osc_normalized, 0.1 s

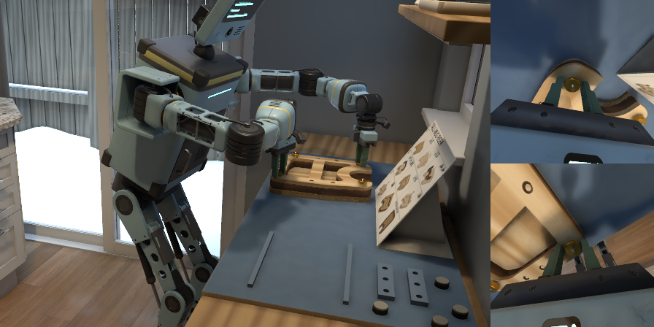R 375 -6 81, 0 0 -100, -23 -97 0, 35. L 596 245 81, 0 0 -100, 52 -85 0, 34. Base. Camera 844 -1482 638, -35 88 -33, 92 39 5

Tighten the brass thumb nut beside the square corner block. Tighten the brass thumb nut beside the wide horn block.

[0.000, 0.000, 0.000, -0.001, 0.000, 0.339, 0.37, 0.000, 0.000, 0.000, 0.001, -0.001, 0.340, 0.37, 0.000, 0.000, 0.000]
